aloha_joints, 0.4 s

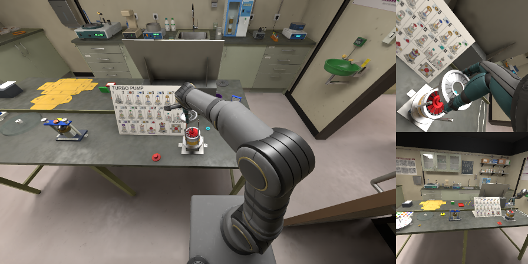R joints -37 8 -6 99 -26 42 45, 493 209 250, 1 0 -100, 100 0 1, 81, tips 13 -7 104, 18 86 105, 3 86 106. Torso joints 570. Base. Head 0 50. Camera 17 159 688, 64 0 -77, 0 -100 0
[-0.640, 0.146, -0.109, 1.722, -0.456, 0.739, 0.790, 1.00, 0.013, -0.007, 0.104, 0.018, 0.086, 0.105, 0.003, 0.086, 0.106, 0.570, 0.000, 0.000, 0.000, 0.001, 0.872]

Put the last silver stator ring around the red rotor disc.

[-0.646, 0.121, -0.123, 1.835, -0.519, 0.670, 0.875, 0.82, 0.014, 0.014, 0.107, 0.016, 0.072, 0.108, 0.003, 0.079, 0.105, 0.570, 0.000, 0.000, 0.000, 0.002, 0.872]
